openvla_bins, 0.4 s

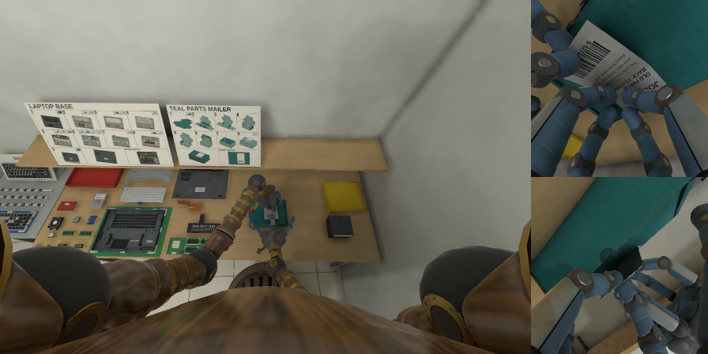R 35 229 1095, -4 -56 83, -2 -83 -56, 0, tips 0 -8 178, 116 0 177, 0 7 178, -115 0 177. L 48 157 1145, 31 46 83, -95 19 24, 16, tips 0 18 179, 18 0 179, 0 -18 179, -18 0 179. Base. Head 0 60. Camera 1169, 0 -50 -87

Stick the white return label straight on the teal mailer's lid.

128 128 128 128 128 128 0 128 128 128 128 128 128 128 127 128 128 128 128 127 133 136 128 128 128 23 128 129 129 128 128 128 128 128 128 128 128 128 128 128 128 128 128
